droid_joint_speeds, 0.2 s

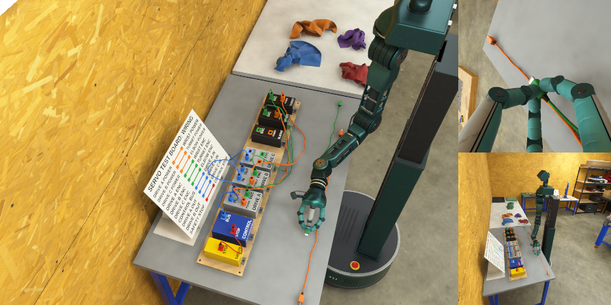R joints -67 -6 82 104 -32 71, 149 438 67, -10 70 -71, 9 -70 -71, 6, tips 0 0 148, 15 8 151, -14 8 151. Torso joints 806. Base. Camera 5 1258 1556, 31 -54 -78, -90 -44 -5

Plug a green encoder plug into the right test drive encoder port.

[0.00, 0.00, 0.00, 0.00, 0.00, 0.00, 1.00, 0.000, -0.006, 0.001, 0.000, 0.000, 0.000, 0.005, 0.000, -0.002, 0.000, 0.000, 0.000, 0.00]
